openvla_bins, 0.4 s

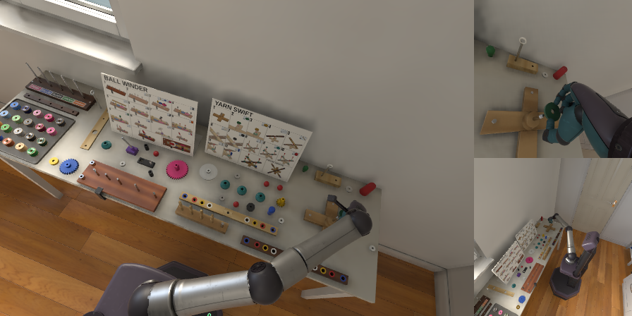R 424 229 1004, -9 50 86, 72 -56 41, 19, tips 17 22 106, 17 69 108, 6 44 71, -10 41 63, -21 39 57. Base. Camera 1058, 10 -50 -86

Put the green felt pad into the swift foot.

123 135 140 128 128 128 50 128 128 128 128 128 128 128 128 128 128 128 128 128 128 128 128 128 128
